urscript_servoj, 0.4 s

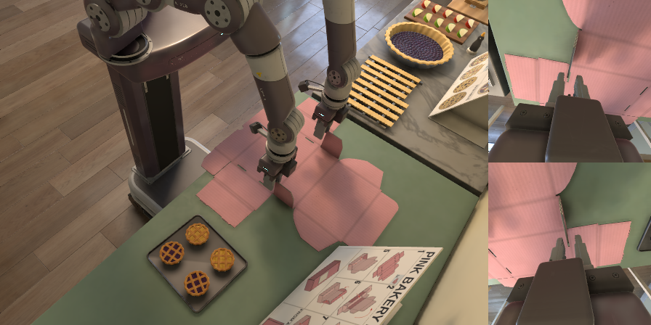R joints -10 51 22 82 0 25 11, 490 -110 65, 0 0 -100, -1 -100 0, 22. L joints -8 51 22 82 0 25 8, 491 126 66, 0 0 -100, 0 -100 0, 22. Torso joints 782. Base. Camera 734 -599 876, -34 48 -81, 76 64 7
servoj([-0.1814, 0.8878, 0.3829, 1.4247, 0.0040, 0.4428, 0.1850]) # right
rq_move(195) # right
servoj([-0.1457, 0.8845, 0.3800, 1.4350, -0.0031, 0.4422, 0.1475]) # left
rq_move(195) # left
set_torso([0.782])
set_base([0.000, 0.000, 0.0000])

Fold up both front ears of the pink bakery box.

servoj([-0.0823, 0.7871, 0.4801, 1.6010, 0.0251, 0.3575, 0.0659]) # right
rq_move(255) # right
servoj([-0.0393, 0.7881, 0.4731, 1.6055, -0.0016, 0.3611, 0.0397]) # left
rq_move(255) # left
set_base([0.000, 0.000, -0.0001])
